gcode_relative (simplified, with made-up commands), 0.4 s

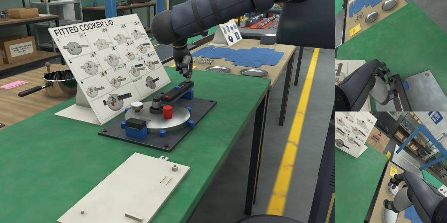R 419 -436 312, 0 0 -100, 100 0 0, 40, tips 15 19 124, 24 75 125, 6 74 125, -10 40 66, -21 39 60. L 492 -24 83, -21 29 -93, -29 90 34, 7, tips 18 -31 107, 19 -61 108, 6 -45 63, -10 -42 56, -21 -41 51. Camera -139 1005 457, 53 -75 -39, -82 -58 -1

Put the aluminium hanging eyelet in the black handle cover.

T1 G91 G1 X0.0 Y0.0 Z0.0 A0.0 B0.0 C0.0 S40.7
T2 G91 G1 X0.6 Y-1.7 Z-1.2 A0.0 B0.0 C0.0 S0.0
